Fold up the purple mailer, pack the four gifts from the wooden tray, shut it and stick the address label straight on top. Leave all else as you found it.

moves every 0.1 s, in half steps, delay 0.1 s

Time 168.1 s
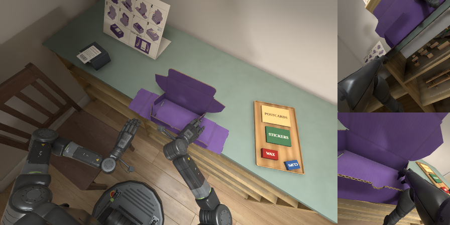C566 R530702308504598521571483569096t515463607i521629608m504629609r488609621l469625583e552682217 L462725312524574563465567434096t515536606i521370607m504369609r487369605l469375583e369687290

Rr499487503
Ri497500500r498491502
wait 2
L503498505
L507498512502498501500
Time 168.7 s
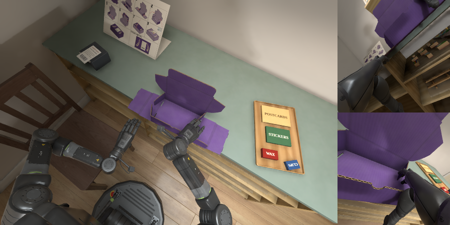C566 R530701308504598521570483569096t515463607i521629608m504629610r488609622l469625583e552682217 L463725312524574563465567434096t515536606i521370607m504369609r487369605l469375583e369687290

L513498520e516498511
L519498528499498502500
L520498533
L518498532
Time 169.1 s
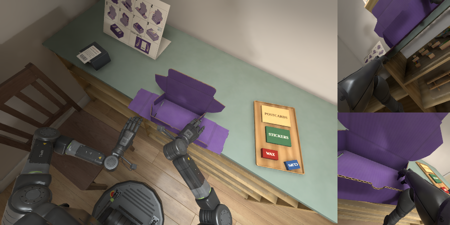C566 R530701308504598521570483569096t515463607i521629608m504629610r488609622l469625583e552682217 L465724316523574563465567434096t515536606i521370607m504369609r487369605l469375583e371687292

L511490526498504499500
L505480520496508499500
L496464513492516498500
L492454506488522499500m501500499
